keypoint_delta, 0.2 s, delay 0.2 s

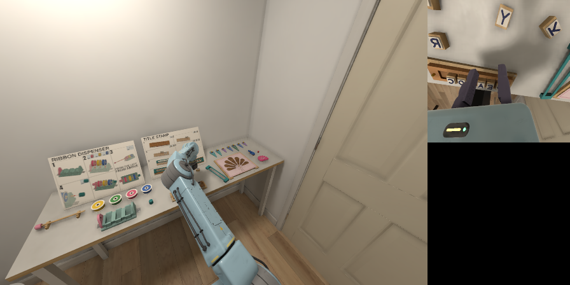R -151 661 732, -6 100 5, 59 -1 81, 37. Camera 729, 0 50 86, 100 0 0

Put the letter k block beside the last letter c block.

R528506551489500552531498492
